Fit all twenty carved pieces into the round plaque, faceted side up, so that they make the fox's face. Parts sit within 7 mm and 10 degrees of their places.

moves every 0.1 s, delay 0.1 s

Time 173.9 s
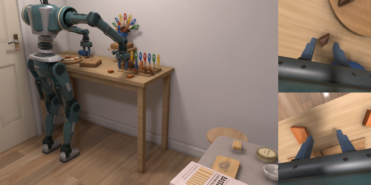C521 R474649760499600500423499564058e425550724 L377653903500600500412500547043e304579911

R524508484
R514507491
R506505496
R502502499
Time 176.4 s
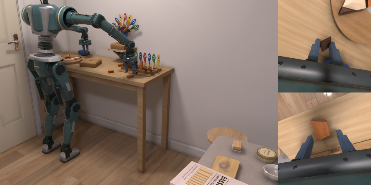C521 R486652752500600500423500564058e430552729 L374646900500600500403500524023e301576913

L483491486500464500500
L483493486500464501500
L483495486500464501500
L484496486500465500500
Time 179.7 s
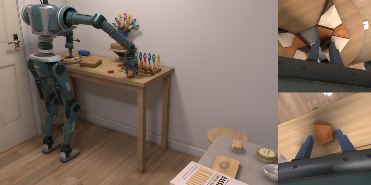C521 R486657750500600500423500564058e432553731 L344651875500600500535500406023e277594909

R500505500 L500504500
R500504500 L501503500
L502501499
L502500499
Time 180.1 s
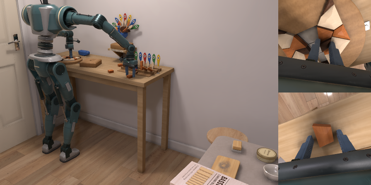C521 R486659750500600500423500564058e433554732 L345652875500600500535500406023e277594909

L501500500
hold
hold
R500500500500500500477 L500500500500500500508
hold
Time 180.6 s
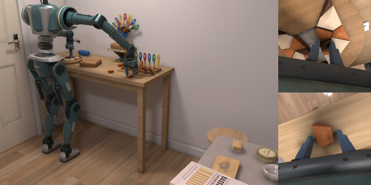C521 R486659750500600500423500564058e433554732 L345652875500600500535500406023e278594909

hold
hold
hold
hold
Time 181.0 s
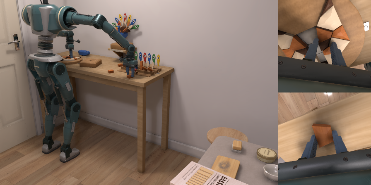C521 R486659750500600500423500564037e433554732 L345652875500600500535500406031e278594909

R500499500
R499493501 L500497500
R497486503500499500500 L500494500
R486480510500496500500e486493481 L500490500
R473478518500492500500e480493477 L501485501500499500500
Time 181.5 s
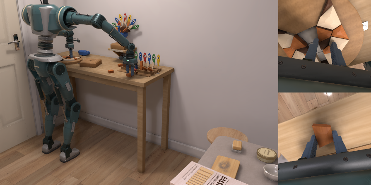C521 R485655751500600500423500563037e431553731 L345651874500600500535500406031e278594909

R462480527501489500500 L506469505500497500500
R455484532500487500500 L511455511500494500500
R451488534500486501500 L520452521500489500500
R450490536500485501500e492495493 L526457530500483500500
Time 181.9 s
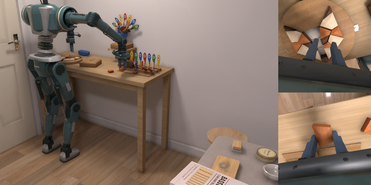C521 R469647763500600499413501550037e424549722 L348636878500600500541500409031e280589912

R450492537501485501500e496500497 L528467542500478500500
R451494537501485501500 L525477550500476500500
R451495537500485501500 L516488557500479500500
R451496538500485500500 L508496559500484500500
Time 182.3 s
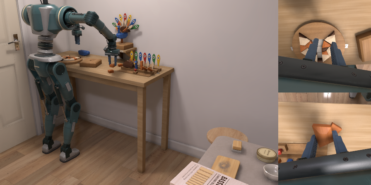C521 R448644778500600500404500529037e422548720 L359623896500600500568500426031e287582914

R452497539500485500500 L499506551500491500500
R452497539500485501500 L495512540501497500500
R453497539500486501500 L495515523
R453498539501486501500 L497514510
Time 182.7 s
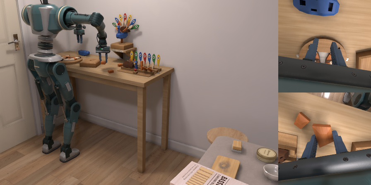C521 R428642795500600499400500508037e429550728 L359626916500600500576500434031e284579916

R454498540501485501500 L499508503
R454498540500485501500e528524557 L500503501
R455499540500485500500e525523568
R456499541500485500500
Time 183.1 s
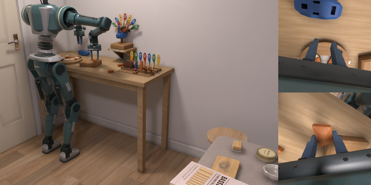C521 R408642812500600500401500486037e441559747 L359629917500600500575500434031e283580915

R456500542500485500500
R456500542500485500500
R456500543500485501500
R456500543500485501500e486514575
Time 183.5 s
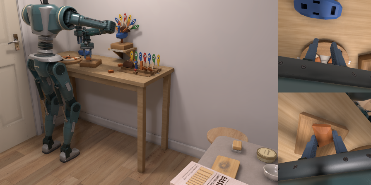C521 R390642830501600499406500465037e446569779 L359629917500600500575500434031e283580915

R457500544501485501500e479510571
R457500545501485500500
R458501545501485500500
R458501545501485500500
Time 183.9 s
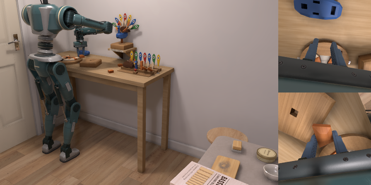C521 R372642849500600500416500446037e438575810 L359629917500600500575500434031e283580915

R459502546500485501500
R460502546500485501500
R461504545501485500500
R462505544501486500500
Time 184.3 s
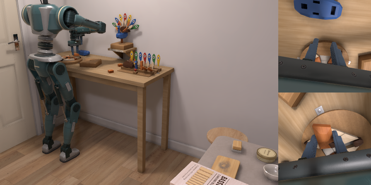C521 R354643868500600499430499429037e422577831 L359629917500600500575500434031e283580915

R467507539501488501500
R474509532501490501500
R484510520501494500500
R492509511501497500500
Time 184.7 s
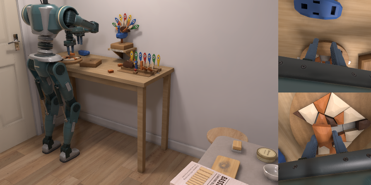C521 R341646883500600499443499418037e406578843 L359629917500600500575500434031e283580915

R497506505
hold
hold
hold
R501501500
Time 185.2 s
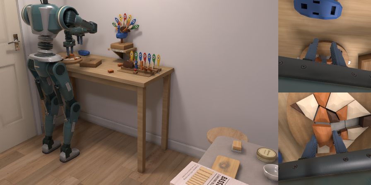C521 R340648885500600500444500417037e402579844 L359629917500600500575500434031e283580915

R502503500500499500500
R502505501
R501506501500499500500
R500506500
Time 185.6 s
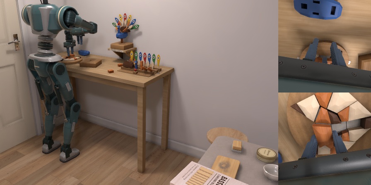C521 R341649885500600500445500417037e402580844 L359629917500600500575500434031e283580915

R500506500
R500506500
R500505499
R499503498
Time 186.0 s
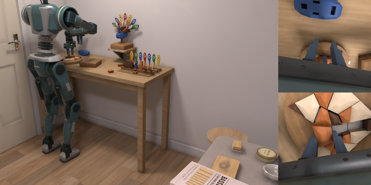C521 R341652885500600500445500416037e402581844 L359629917500600500575500434031e283580915

R499502498
R500503499
R500504500
R500505500
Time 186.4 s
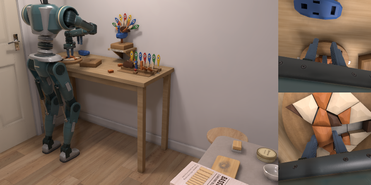C521 R340653885500600500445500417037e402582844 L359629917500600500575500434031e283580915

R500505500
R501503501
R501501501
hold
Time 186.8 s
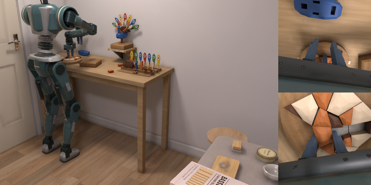C521 R341655885500600500445500417037e401583843 L359629917500600500575500434031e283580915

hold
R500500500500500500508
hold
hold
hold
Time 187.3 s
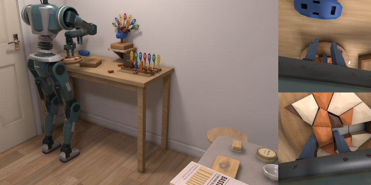C521 R341655885500600500445500417045e401583843 L359629917500600500575500434031e283580915

R500499500
R500496500
R500493500
R500490500
R503487497500503500500
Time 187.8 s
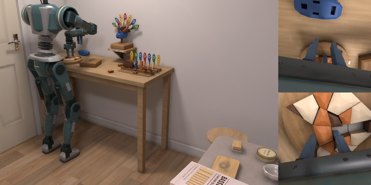C521 R341653885500600500445500416045e402582844 L359629917500600500575500434031e283580915

R509483492500507500500
R519482482500515500525
R530485471499526500500
R538490463499533500500
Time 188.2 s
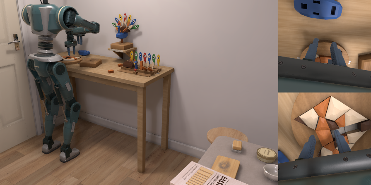C521 R346646879500600500432500427051e408579842 L359629917500600500575500434031e283580915

R541493460499535500500
R542495459499535500500
R541497459499536500500
R541498459500536499500
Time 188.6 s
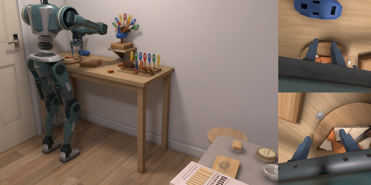C521 R363643863499600500405499469070e426579826 L359629917500600500575500434031e283580915

R541499459499536499500
R541499459499536500500
R541499460499536500500e524491440
R542500460499536500500e520487436
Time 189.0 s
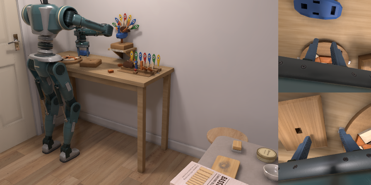C521 R381642845499600500402499521070e439579803 L359629917500600500575500434031e283580915

R542501460499535499500e514485434
R541501460500535499500
R541500460500535500500
R542501460499536500500
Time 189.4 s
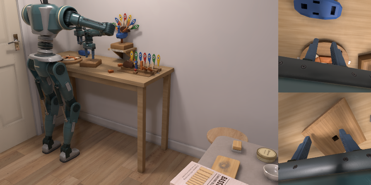C521 R398642828500600500426500567070e445573775 L359629917500600500575500434031e283580915

R542501460499536500500
R541502460499535500500
R542503460499536499500
R542504460499536499500
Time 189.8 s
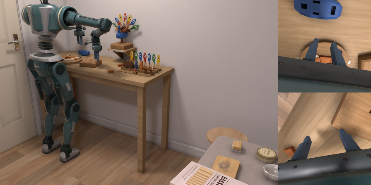C521 R416643811499600500469500595070e441562748 L359629917500600500575500434031e283580915

R542505460500536500500
R542506460500535500500
R541508460500534500500e481484476
R537511464499531499500
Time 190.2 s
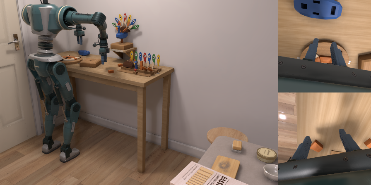C521 R434645794500600500521500598070e433550732 L359629917500600500575500434031e283580915

R531513471499526499500
R521514479499518500500 L500500500
R512513488500510500500
R505509495500504500500
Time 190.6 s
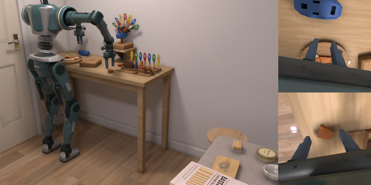C521 R445651783500600500553501585070e429547727 L359629917500600500575500434031e283580915

hold
hold
hold
hold
R501504500
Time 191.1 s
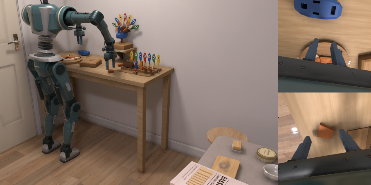C521 R446652782500600500554500584070e429548728 L359629917500600500575500434031e283580915

R502507500
R502509500
R501509500
R500507500
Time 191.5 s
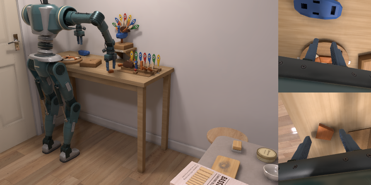C521 R446655782499600500554501584070e430549729 L359629917500600500575500434031e283580915

R500504500
hold
R500500500500500500476
hold
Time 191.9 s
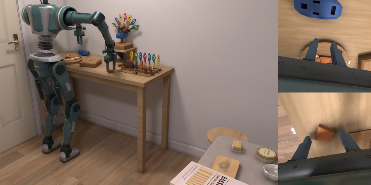C521 R446657782500600500554500584070e431550730 L359629917500600500575500434031e283580915

hold
hold
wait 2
R500499500
R500492500
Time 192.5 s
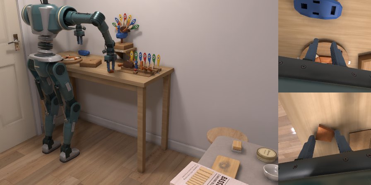C521 R446657782500600500554501584049e431550730 L359629917500600500575500434031e283580915

R497485502500498500500
R488478511500489500500
R478476519500478500500
R469478527500470500500
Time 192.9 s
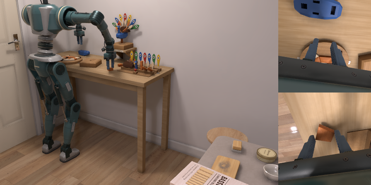C521 R444651784500600500549501587049e429548728 L359629917500600500575500434031e283580915

R463484531501465500500
R461489532501463500500
R461491532500463500500
R461492533500463500500
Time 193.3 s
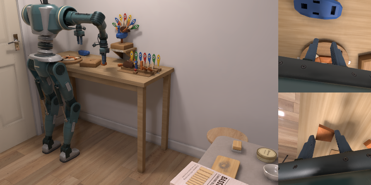C521 R430644796500600500502500600049e432550731 L359629917500600500575500434031e283580915

R461494533500463501500
R461496532500463501500
R461496532500463500500e518527546
R461496533501464500500e516525551
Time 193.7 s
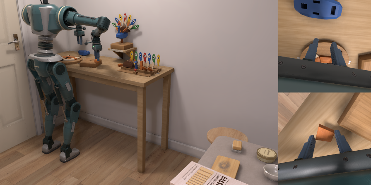C521 R413641810500600499450500586049e440560745 L359629917500600500575500434031e283580915

R462497533501464501500
R461498532500463501500
R461499532500463500500
R461499532500464500500
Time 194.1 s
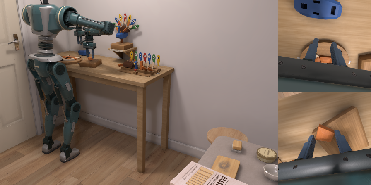C521 R397640824500600500412500548049e445571768 L359629917500600500575500434031e283580915

R462499533501464501500e491513564
R462500533501463501500e487508563
R461500532501463500500
R460500532500463500500
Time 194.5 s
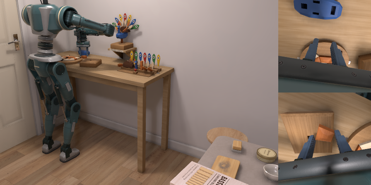C521 R380639838500600500400500496049e442578795 L359629917500600500575500434031e283580915

R461500533500463501500
R461500533500463501500
R461501532501463501500
R461501532501463500500
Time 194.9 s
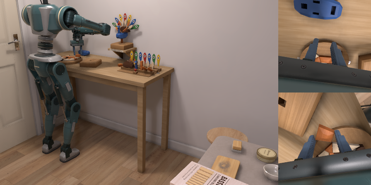C521 R364639852500600499417499445049e431579819 L359629917500600500575500434031e283580915

R462502533501464500500
R462504533501464501500
R463505531500464501500
R467507527500468500500
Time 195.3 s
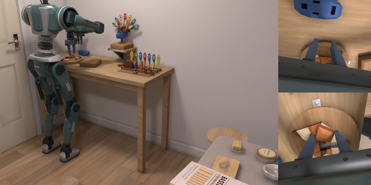C521 R347640866500600500457500410049e416578836 L359629917500600500575500434031e283580915

R474509522501475500500
R483510515501483501500
R491509508501491501500
R496506503501496500500
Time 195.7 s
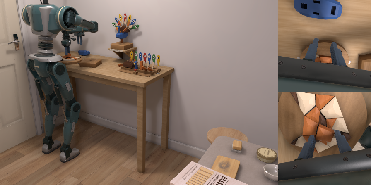C521 R336644875500600500493500400049e404578844 L359629917500600500575500434031e283580915

hold
R500500500500500500500
hold
R501500500
